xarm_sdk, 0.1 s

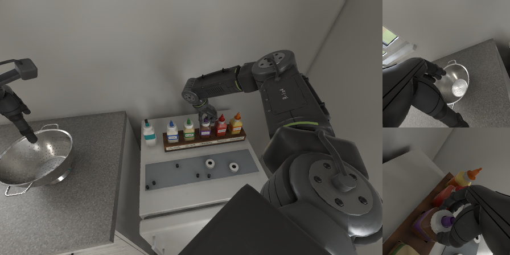R 488 -476 134, 9 15 -98, -46 -87 -17, 32, tips 6 17 104, 23 60 105, 5 63 105, -8 36 47, -19 35 43. L 511 31 447, 0 0 -100, -100 0 0, 81, tips 13 10 103, 18 -89 104, 3 -90 105, -11 -90 102, -24 -88 86. Base. Head -42 47. Camera 116 -57 692, 51 -45 -73, -67 -75 0
right.set_servo_cartesian([487.7, -475.8, 133.9, -170.1, -0.5, -28.2])
right.set_gripper_position(334)
right.move_thumb(5.9, 17.5, 103.8)
right.move_index(22.8, 60.0, 105.1)
right.move_middle(5.2, 63.4, 105.1)
right.move_ring(-8.2, 36.2, 47.3)
right.move_little(-18.5, 35.0, 43.1)
left.set_servo_cartesian([510.7, 30.9, 447.2, 179.9, 0.1, -89.9])
left.set_gripper_position(850)
left.move_thumb(12.7, 10.3, 103.3)
left.move_index(17.7, -89.0, 104.3)
left.move_middle(3.3, -89.5, 105.3)
left.move_ring(-10.5, -90.1, 102.1)
left.move_little(-23.7, -87.9, 85.7)
base.move(0.0, 0.0, 0.0)
head.move(-41.7, 46.9)

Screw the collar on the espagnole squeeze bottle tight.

right.set_servo_cartesian([486.5, -474.7, 134.8, -169.9, 0.1, -25.7])
right.set_gripper_position(324)
right.move_thumb(4.9, 16.5, 103.8)
right.move_index(22.7, 61.0, 105.1)
right.move_middle(5.2, 64.4, 105.1)
right.move_ring(-8.3, 35.4, 46.9)
right.move_little(-18.3, 35.0, 43.1)
left.set_servo_cartesian([510.0, 31.6, 447.5, 179.8, 0.1, -89.9])
base.move(0.1, 0.0, 0.0)
head.move(-41.6, 46.8)
